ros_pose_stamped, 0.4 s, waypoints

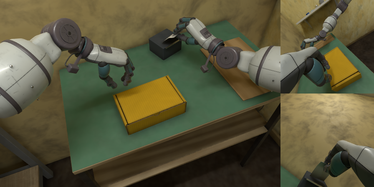R 949 -114 152, 79 39 -48, 43 20 88, 0, tips 22 47 153, 30 63 154, 6 67 154. L 721 172 169, 0 -1 -100, -17 99 -1, 19, tips 21 -38 153, 30 -78 154, 6 -78 154. Base. Camera 198 147 710, 64 -5 -77, -20 -97 -10
right_pose: {position: {x: 0.9486, y: -0.1144, z: 0.1522}, orientation: {x: 0.456, y: 0.728, z: 0.437, w: 0.266}}
right_gripper: {position: 0.0000}
right_thumb: {thumb_x: 0.0217, thumb_y: 0.0472, thumb_z: 0.1527}
right_index: {index_x: 0.0300, index_y: 0.0631, index_z: 0.1535}
right_middle: {middle_x: 0.0056, middle_y: 0.0669, middle_z: 0.1538}
left_pose: {position: {x: 0.7209, y: 0.1723, z: 0.1685}, orientation: {x: -0.086, y: 0.996, z: -0.003, w: 0.001}}
left_gripper: {position: 0.0193}
left_thumb: {thumb_x: 0.0213, thumb_y: -0.0383, thumb_z: 0.1528}
left_index: {index_x: 0.0296, index_y: -0.0779, index_z: 0.1542}
left_middle: {middle_x: 0.0059, middle_y: -0.0781, middle_z: 0.1542}
base: {forward: 0.0000, left: 0.0000, turn_left: 0.000}

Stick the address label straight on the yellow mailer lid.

right_pose: {position: {x: 0.8764, y: -0.0758, z: 0.1889}, orientation: {x: 0.469, y: 0.713, z: 0.434, w: 0.288}}
right_thumb: {thumb_x: 0.0223, thumb_y: 0.0546, thumb_z: 0.1504}
right_index: {index_x: 0.0294, index_y: 0.0576, index_z: 0.1516}
right_middle: {middle_x: 0.0057, middle_y: 0.0645, middle_z: 0.1529}
left_pose: {position: {x: 0.7223, y: 0.1724, z: 0.1682}, orientation: {x: -0.086, y: 0.996, z: -0.003, w: 0.001}}
left_gripper: {position: 0.0197}
left_thumb: {thumb_x: 0.0211, thumb_y: -0.0380, thumb_z: 0.1529}
left_middle: {middle_x: 0.0060, middle_y: -0.0781, middle_z: 0.1542}
